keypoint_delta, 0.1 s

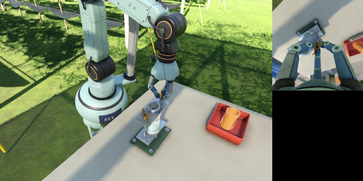R 98 384 479, 0 100 0, 99 0 -13, 10, tips 0 -16 147, 11 6 147, -10 5 146. Camera 581, 0 60 80, 100 0 0

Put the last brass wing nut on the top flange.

R502506501510500499490500501t500510496i489489492m509495495
